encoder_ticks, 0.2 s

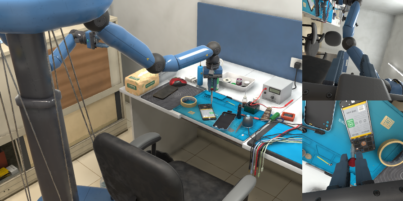R joints 55 39 60 0 -98 -64, 411 -686 875, 0 -1 -100, -15 99 -1, 16. L joints -14 22 87 92 -96 19, 472 -112 1097, -35 -94 -1, -1 0 100, 35. Torso joints 686. Base. Camera -1325 -737 1774, 85 19 -49, 19 -98 -4
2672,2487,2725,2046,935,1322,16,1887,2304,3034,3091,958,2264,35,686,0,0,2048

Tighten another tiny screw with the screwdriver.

2675,2490,2712,2050,944,1622,0,1886,2305,3033,3090,958,2264,35,686,0,0,2048
